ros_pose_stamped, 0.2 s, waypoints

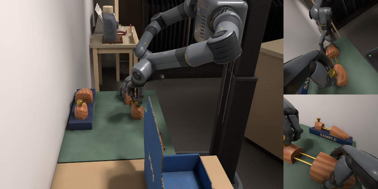R 464 42 29, -6 42 -91, 99 14 -1, 76, tips 17 1 124, 28 93 125, 6 94 125, -17 92 121. L 439 213 86, -1 2 -100, -28 96 2, 30, tips 17 -24 124, 26 -70 124, 6 -70 124, -13 -40 66. Base. Camera 475 1337 703, -4 -89 -46, -100 4 2
right_pose: {position: {x: 0.4641, y: 0.0421, z: 0.0289}, orientation: {x: -0.642, y: -0.735, z: -0.140, w: 0.165}}
right_gripper: {position: 0.0764}
right_thumb: {thumb_x: 0.0170, thumb_y: 0.0006, thumb_z: 0.1238}
right_index: {index_x: 0.0278, index_y: 0.0932, index_z: 0.1247}
right_middle: {middle_x: 0.0056, middle_y: 0.0938, middle_z: 0.1248}
right_ring: {ring_x: -0.0167, ring_y: 0.0924, ring_z: 0.1212}
left_pose: {position: {x: 0.4395, y: 0.2131, z: 0.0864}, orientation: {x: 0.143, y: -0.990, z: -0.010, w: 0.003}}
left_gripper: {position: 0.0299}
left_thumb: {thumb_x: 0.0167, thumb_y: -0.0236, thumb_z: 0.1237}
left_index: {index_x: 0.0256, index_y: -0.0700, index_z: 0.1244}
left_middle: {middle_x: 0.0056, middle_y: -0.0700, middle_z: 0.1241}
left_ring: {ring_x: -0.0131, ring_y: -0.0399, ring_z: 0.0659}
base: {forward: 0.0000, left: 0.0000, turn_left: 0.000}

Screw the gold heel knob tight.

right_pose: {position: {x: 0.4641, y: 0.0425, z: 0.0285}, orientation: {x: -0.642, y: -0.735, z: -0.140, w: 0.165}}
right_gripper: {position: 0.0614}
right_thumb: {thumb_x: 0.0197, thumb_y: 0.0357, thumb_z: 0.1209}
right_index: {index_x: 0.0288, index_y: 0.0731, index_z: 0.1247}
right_middle: {middle_x: 0.0056, middle_y: 0.0833, middle_z: 0.1236}
right_ring: {ring_x: -0.0187, ring_y: 0.0874, ring_z: 0.1212}
left_pose: {position: {x: 0.4383, y: 0.2105, z: 0.0863}, orientation: {x: 0.283, y: -0.959, z: -0.006, w: 0.000}}
left_gripper: {position: 0.0297}
left_thumb: {thumb_x: 0.0167, thumb_y: -0.0238, thumb_z: 0.1237}
left_index: {index_x: 0.0256, index_y: -0.0694, index_z: 0.1251}
left_middle: {middle_x: 0.0056, middle_y: -0.0696, middle_z: 0.1241}
left_ring: {ring_x: -0.0132, ring_y: -0.0399, ring_z: 0.0661}
